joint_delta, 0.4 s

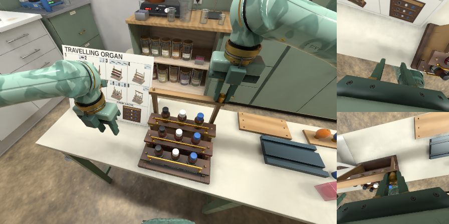R joints 103 38 -76 109 144 -131 132, 459 -156 248, 0 0 -100, -22 -97 0, 21. L joints 95 51 -89 123 120 -108 93, 419 204 130, 0 0 -100, -23 -97 0, 41. Torso joints 268. Base. Head 0 50. Camera 170 1 519, 65 0 -76, 0 -100 0

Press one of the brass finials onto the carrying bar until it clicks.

R491501497500492504496479 L502499500498503498500500 T499 B500500500
